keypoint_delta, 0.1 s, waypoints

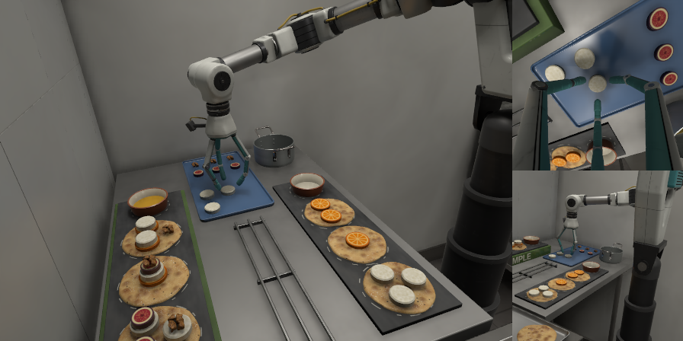R -117 459 847, -1 100 0, 62 0 78, 54, tips 0 -33 199, 29 16 199, -29 17 199. Base. Camera 499, -3 45 89, 100 7 0

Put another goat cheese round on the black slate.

R501523499t500501500i500500500m500500500
